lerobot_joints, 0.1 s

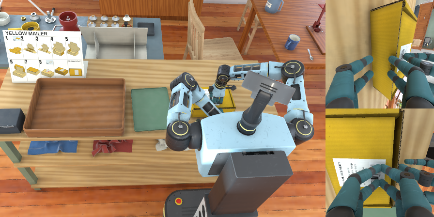R joints 105 17 -119 94 -77 65 70, 462 -42 97, 1 0 -100, -100 -1 -1, 0, tips 19 -3 130, 19 6 130, -19 4 130, -19 -6 130. L joints 90 -7 -126 114 -147 94 137, 391 -37 59, 79 1 -61, 61 1 79, 30, tips 18 25 132, 19 -21 131, -19 -21 131, -19 25 132. Torso joints 697. Base. Camera -469 398 1275, 60 -10 -79, -8 -99 7
{"right_j1.pos": 104.7, "right_j2.pos": 17.2, "right_j3.pos": -119.0, "right_j4.pos": 93.8, "right_j5.pos": -77.4, "right_j6.pos": 65.0, "right_j7.pos": 70.0, "right_grip.pos": 0, "right_thumb_x.pos": 18.7, "right_thumb_y.pos": -3.0, "right_thumb_z.pos": 129.6, "right_index_x.pos": 18.6, "right_index_y.pos": 6.5, "right_index_z.pos": 130.5, "right_middle_x.pos": -18.6, "right_middle_y.pos": 3.8, "right_middle_z.pos": 130.4, "right_ring_x.pos": -18.6, "right_ring_y.pos": -5.6, "right_ring_z.pos": 130.0, "left_j1.pos": 89.6, "left_j2.pos": -6.5, "left_j3.pos": -126.4, "left_j4.pos": 114.1, "left_j5.pos": -146.9, "left_j6.pos": 93.8, "left_j7.pos": 137.5, "left_grip.pos": 27, "left_thumb_x.pos": 18.1, "left_thumb_y.pos": 25.4, "left_thumb_z.pos": 131.8, "left_index_x.pos": 18.6, "left_index_y.pos": -21.2, "left_index_z.pos": 130.9, "left_middle_x.pos": -18.6, "left_middle_y.pos": -21.3, "left_middle_z.pos": 131.2, "left_ring_x.pos": -18.6, "left_ring_y.pos": 25.1, "left_ring_z.pos": 131.9, "t1.pos": 696.9, "forward.pos": 0.0, "left.pos": 0.0, "turn_left.pos": 0.0}

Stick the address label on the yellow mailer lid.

{"right_j1.pos": 108.7, "right_j2.pos": 24.6, "right_j3.pos": -119.0, "right_j4.pos": 100.2, "right_j5.pos": -76.7, "right_j6.pos": 67.0, "right_j7.pos": 68.3, "right_grip.pos": 38, "right_thumb_x.pos": 18.7, "right_thumb_y.pos": -37.0, "right_thumb_z.pos": 131.6, "right_index_x.pos": 18.6, "right_index_y.pos": 40.4, "right_index_z.pos": 131.4, "right_middle_x.pos": -18.6, "right_middle_y.pos": 39.8, "right_middle_z.pos": 131.4, "right_ring_x.pos": -18.6, "right_ring_y.pos": -39.7, "right_ring_z.pos": 131.0, "left_j1.pos": 95.3, "left_j2.pos": 1.9, "left_j3.pos": -120.5, "left_j4.pos": 123.0, "left_j5.pos": -140.2, "left_j6.pos": 91.8, "left_j7.pos": 132.7, "left_grip.pos": 44, "left_thumb_x.pos": 18.0, "left_thumb_y.pos": 36.8, "left_thumb_z.pos": 130.7, "left_index_x.pos": 18.6, "left_index_y.pos": -28.3, "left_index_z.pos": 130.8, "left_middle_x.pos": -18.6, "left_middle_y.pos": -28.1, "left_middle_z.pos": 131.0, "left_ring_x.pos": -18.6, "left_ring_y.pos": 30.1, "left_ring_z.pos": 130.9, "t1.pos": 697.2, "forward.pos": 0.0, "left.pos": 0.0, "turn_left.pos": 0.0}
